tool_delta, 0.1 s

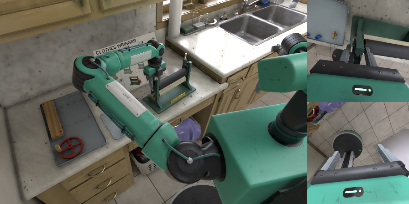R 516 577 624, 0 100 0, 98 0 20, 110. L 5 682 778, 1 100 -1, 77 0 64, 40. Base. Camera 856, 0 73 68, 100 0 0

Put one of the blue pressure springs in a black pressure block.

R500500500 L500500496 B500500500
